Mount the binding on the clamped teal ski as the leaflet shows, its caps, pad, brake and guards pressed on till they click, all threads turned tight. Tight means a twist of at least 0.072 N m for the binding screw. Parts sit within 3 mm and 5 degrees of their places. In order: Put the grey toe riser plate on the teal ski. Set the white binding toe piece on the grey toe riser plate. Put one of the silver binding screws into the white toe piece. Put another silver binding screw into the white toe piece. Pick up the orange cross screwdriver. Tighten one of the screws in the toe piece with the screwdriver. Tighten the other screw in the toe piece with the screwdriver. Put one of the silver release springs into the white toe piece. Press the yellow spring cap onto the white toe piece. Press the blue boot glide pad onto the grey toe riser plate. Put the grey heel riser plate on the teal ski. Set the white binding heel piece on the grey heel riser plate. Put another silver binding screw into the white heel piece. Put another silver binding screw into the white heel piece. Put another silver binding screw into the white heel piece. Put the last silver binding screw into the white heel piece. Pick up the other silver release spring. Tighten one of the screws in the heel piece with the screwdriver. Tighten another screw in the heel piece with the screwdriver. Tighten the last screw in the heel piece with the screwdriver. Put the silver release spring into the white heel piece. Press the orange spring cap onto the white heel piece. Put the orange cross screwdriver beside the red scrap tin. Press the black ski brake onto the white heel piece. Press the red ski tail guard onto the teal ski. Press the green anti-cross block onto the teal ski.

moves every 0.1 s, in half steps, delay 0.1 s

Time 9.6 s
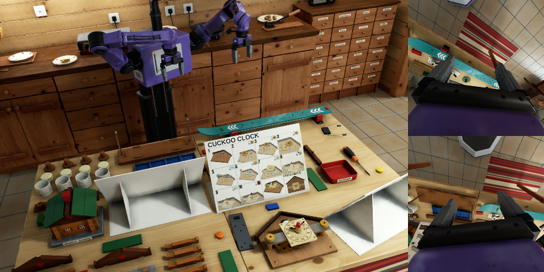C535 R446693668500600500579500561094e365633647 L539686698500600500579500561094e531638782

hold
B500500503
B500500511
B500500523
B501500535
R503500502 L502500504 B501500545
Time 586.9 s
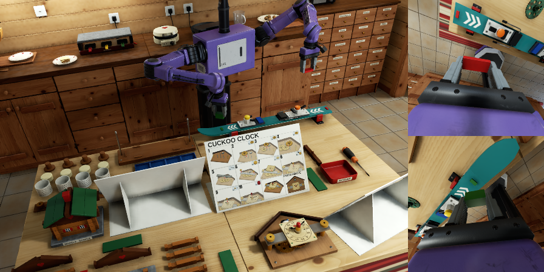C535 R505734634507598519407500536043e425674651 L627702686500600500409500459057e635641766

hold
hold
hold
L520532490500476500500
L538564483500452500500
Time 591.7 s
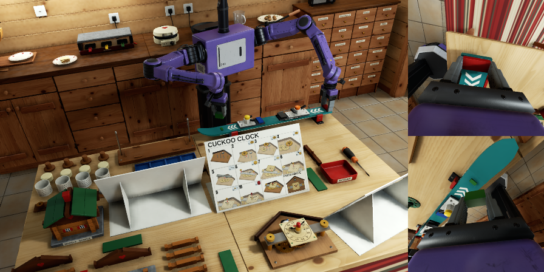C535 R505733634508598519407500537043e425674651 L657756674502600500525500403057e636659738

hold
L505534496
L505532496
L505524496
L505514496
L505508496
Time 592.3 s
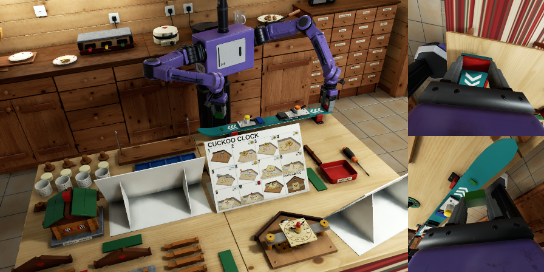C535 R504733634508598519407500537043e425674651 L657757674501600500525500403057e636659738

L505504496
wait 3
L505502496
L505500496
hold
hold
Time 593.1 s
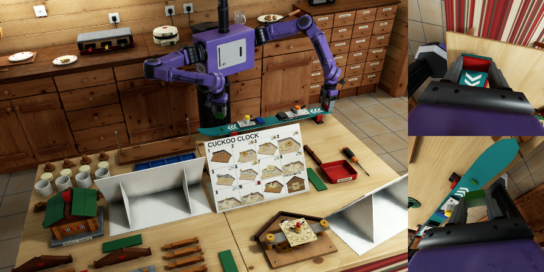C535 R505733634508598519407500537043e425674651 L657757674501600500525500403057e636658739

L505498496
hold
L505496496
hold
hold
L502504497500500500500
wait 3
L502504497500500500510
L502504497500500500506
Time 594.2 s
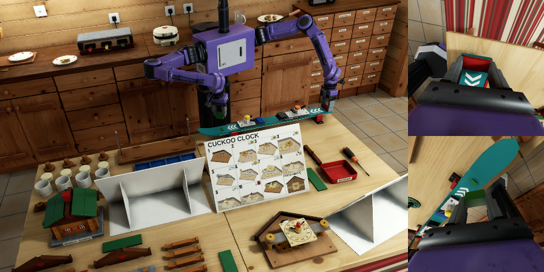C535 R505734634508598519407500537043e425674651 L657757674501600500525500403057e636658739

hold
hold
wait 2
R506520499500526500500 L504476498
R507536500500554500500 L504448498502500501500
R509550502500576500500 L504424498
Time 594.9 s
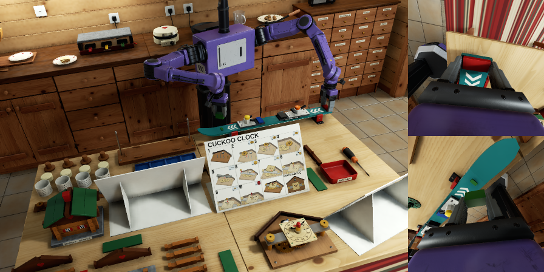C535 R505734634508598519408500539043e425675651 L657756674501600500525499403063e636658739

R508554503500582500500 L501416498
R509554502500584500500 L501422498
R509554502500584500500 L501436498
R510554500500582500500 L501460498502500501500
R508552499500574500500
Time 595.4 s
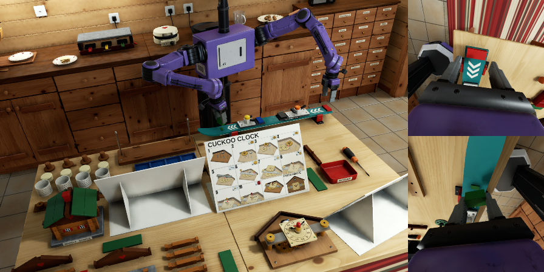C535 R507744635517598512444500583043e421678654 L657740674501600500525500403063e635650743

R506538499501552498500
hold
hold
hold
hold
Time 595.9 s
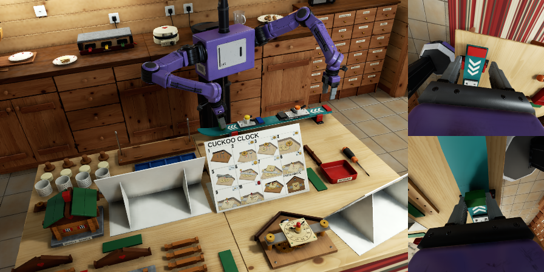C535 R508751635521598505475500597043e420680655 L657737675500600500525500403063e634649744

hold
hold
R501504496
R502506494
hold
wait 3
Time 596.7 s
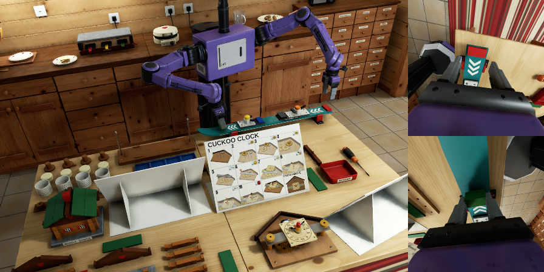C535 R508751635521598505475500597043e420680654 L657737675500600501525500403063e634649744

R500504497
R500506497
R500508497
R500510497499500502500
R501512498
R501514498
R501518498
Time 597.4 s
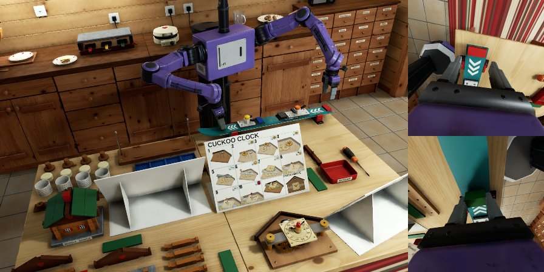C535 R507752635520598505475500597043e420680654 L657737675500600500525500403063e634649744

R502504497
hold
hold
hold
hold
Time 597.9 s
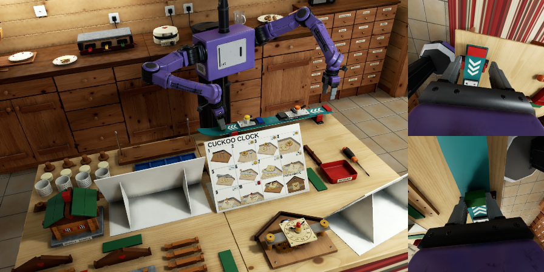C535 R507752635520598505475500597043e420680654 L657737675500600501525500403063e634649744

L502504497
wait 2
R504504495
R505506496
hold
R504506498 L504504495
R503504500
hold
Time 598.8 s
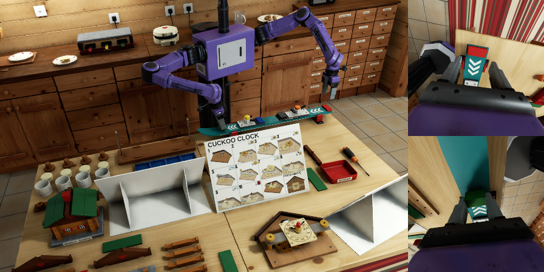C535 R507752635520598505475500597043e420680654 L656737675500600500525500403063e634649744

R500504500
R500504497
hold
R502504494
hold
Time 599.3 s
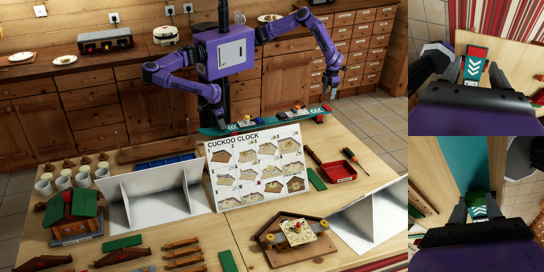C535 R507752635520598505475501597043e420680654 L657737675500600500525500403063e634649744

R505504494
R506504495
R507502498
R506502499
R504502501
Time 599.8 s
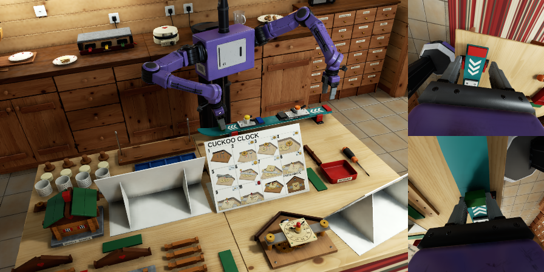C535 R507752635519598505475500597043e421680654 L656737675500600500525500403063e634649744

R502502501
R500504500501500498500
R498504499
R500504497
R502504497
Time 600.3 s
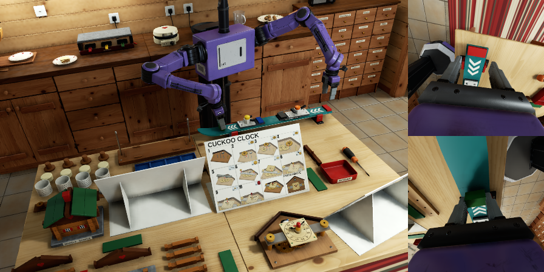C535 R507752635520598505475500597043e420680655 L657737675500600501525500403063e634649744

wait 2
R502502497
R502504497
R502508497
R502510497
R502512497
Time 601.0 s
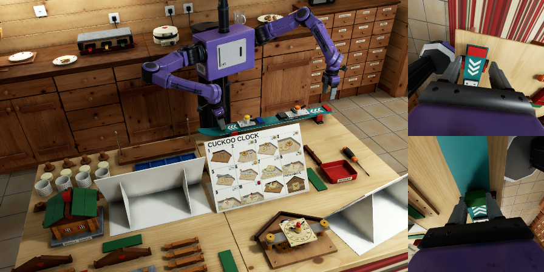C535 R507753635520598505475500597043e420680654 L656737675500600500525500403063e634649744

R502512497
hold
R502504497 L502504494
hold
hold
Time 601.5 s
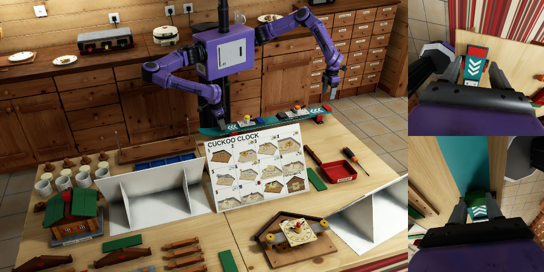C535 R507753635520598505475500597043e420680654 L656737675500600500525500403063e634649744

hold
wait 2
R504512498
R504522498
R504526498
R504532498
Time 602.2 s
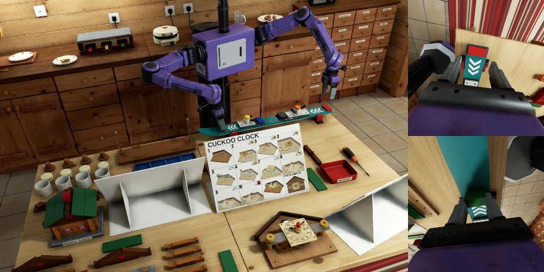C535 R507753635520598505475501597043e420680654 L656737675500600500525500403063e634649744

L505506494
R504534498
hold
hold
R504524498
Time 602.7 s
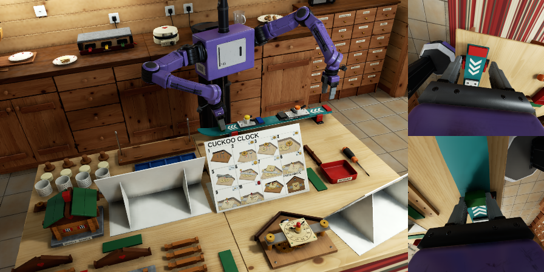C535 R507753635520598505475500597043e420680654 L656737675500600500525500403063e634649744

R504514498
R504508498
R504504498
R504502498
hold
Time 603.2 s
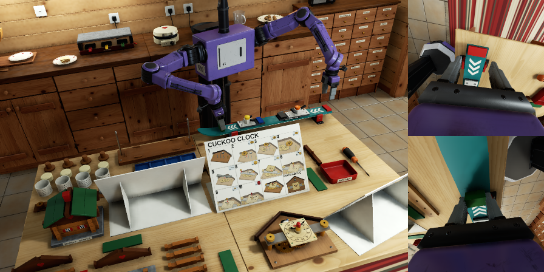C535 R507753635520598505475500597043e420681654 L656737675500600501525500403063e634649744

hold
hold
R504500498
hold
hold
R504502498
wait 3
R501502498500500500510
R501502498500500500507
hold
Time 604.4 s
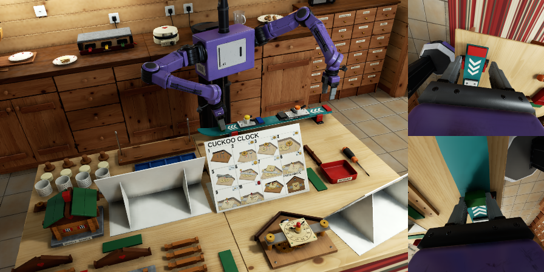C535 R507753635521598505475500597052e420680654 L656737675500600501525500403063e634649744

R502504497
hold
hold
hold
R500470497500500507500 L492484501
R500436497499500512500 L482464507
